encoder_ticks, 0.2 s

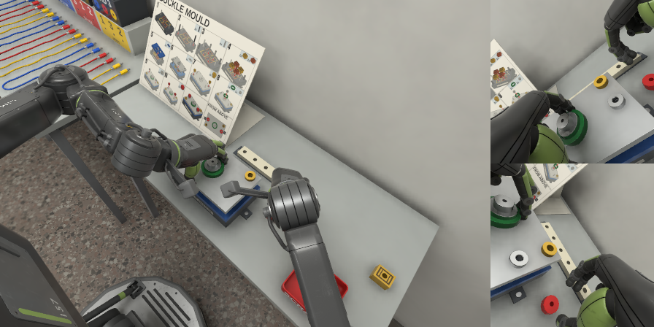R joints 60 44 -54 112 -123 78 -152, 498 -135 88, 0 0 -100, 87 50 0, 41, tips 15 19 124, 23 75 125, 6 75 125, -10 40 66, -22 40 59. L joints 76 26 -81 124 36 -101 87, 445 33 96, 13 0 -99, -99 1 -13, 81, tips 15 1 124, 24 -95 125, 6 -96 125, -10 -42 56, -22 -42 51. Torso joints 321. Base. Camera 219 -259 649, 45 36 -82, 67 -74 4
2727,2545,1436,3327,649,2930,315,41,15,19,124,23,75,125,6,75,125,-10,40,66,-22,40,59,2914,2339,1131,3458,2457,897,3039,81,15,1,124,24,-95,125,6,-96,125,-10,-42,56,-22,-42,51,321,0,0,2048

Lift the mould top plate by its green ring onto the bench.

2726,2545,1436,3327,648,2930,315,41,15,19,124,23,75,125,6,76,125,-10,40,66,-21,40,59,2936,2334,1157,3461,2484,877,3030,67,19,-60,110,21,-64,124,6,-68,121,-11,-44,55,-22,-42,51,321,0,0,2048
